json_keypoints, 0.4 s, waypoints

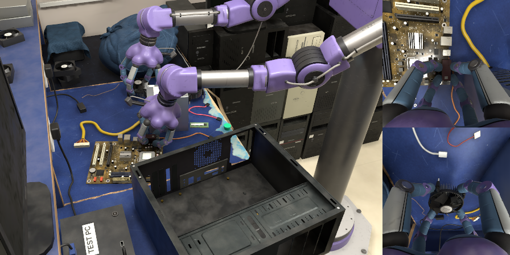R 815 -174 838, 25 6 -97, 55 81 19, 82, tips 0 -50 178, 49 1 178, 0 51 178, -51 0 178. L 796 80 796, 30 -19 -93, 58 -74 34, 33, tips 0 27 178, 24 -1 179, 2 -26 178, -23 1 178. Camera 845 1130 1681, -14 -76 -63, -98 17 0
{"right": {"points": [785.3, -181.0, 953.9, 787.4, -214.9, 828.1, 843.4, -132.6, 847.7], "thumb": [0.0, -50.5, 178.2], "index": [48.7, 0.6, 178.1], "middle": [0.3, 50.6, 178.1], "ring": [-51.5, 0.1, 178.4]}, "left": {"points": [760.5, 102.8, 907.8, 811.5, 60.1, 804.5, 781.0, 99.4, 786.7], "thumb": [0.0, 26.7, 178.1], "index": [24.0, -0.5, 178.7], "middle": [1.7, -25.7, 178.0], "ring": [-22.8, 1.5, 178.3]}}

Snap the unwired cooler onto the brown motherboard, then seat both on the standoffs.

{"right": {"points": [774.7, -182.5, 997.0, 789.1, -207.7, 872.8, 814.9, -126.5, 889.6], "thumb": [0.0, -27.7, 170.0], "index": [17.7, 0.3, 165.5], "middle": [0.0, 18.8, 166.0], "ring": [-18.7, 0.2, 166.0]}, "left": {"points": [759.9, 103.6, 906.7, 816.2, 54.0, 806.7, 775.9, 105.9, 782.8], "thumb": [0.0, 36.0, 178.6], "index": [35.3, 0.1, 178.7], "middle": [0.2, -34.7, 178.5], "ring": [-34.7, 0.6, 178.7]}}
